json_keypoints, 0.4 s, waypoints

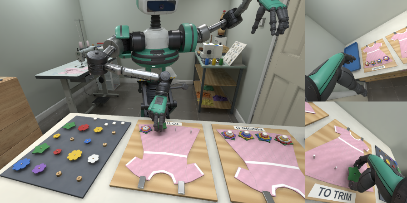R 505 -51 841, 1 0 -100, 89 -45 1, 51, tips 15 13 124, 24 79 125, 6 79 126, -10 42 56, -22 42 51. L 446 396 1220, 0 0 -100, -100 0 0, 96, tips 15 12 123, 21 -106 124, 4 -106 125, -13 -107 122, -28 -104 102. Base. Camera 1083 -152 1264, -89 10 -45, 13 99 -3
{"right": {"points": [503.7, -50.1, 960.5, 473.3, -34.4, 840.1, 536.9, -66.8, 841.0], "thumb": [14.8, 12.7, 124.3], "index": [24.3, 78.7, 125.2], "middle": [6.1, 79.4, 125.6], "ring": [-9.9, 42.2, 56.1], "little": [-21.8, 41.7, 51.0]}, "left": {"points": [446.2, 396.2, 1340.4, 388.4, 396.3, 1220.3, 504.4, 396.1, 1220.5], "thumb": [15.0, 12.0, 123.1], "index": [21.1, -105.7, 124.2], "middle": [4.0, -106.2, 125.3], "ring": [-12.5, -106.9, 121.5], "little": [-28.2, -104.4, 102.2]}, "base": [0.0, 0.0, 0.000]}

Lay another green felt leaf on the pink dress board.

{"right": {"points": [502.3, -52.3, 954.5, 479.8, -39.6, 834.0, 529.9, -65.5, 835.1], "thumb": [15.2, 24.9, 123.1], "index": [23.6, 73.1, 124.5], "middle": [6.1, 72.3, 124.3], "ring": [-10.0, 42.4, 56.0], "little": [-21.3, 41.3, 51.3]}, "left": {"points": [446.6, 396.5, 1340.8, 388.5, 396.5, 1220.8, 504.5, 396.5, 1220.8]}, "base": [-0.2, -0.4, 0.000]}
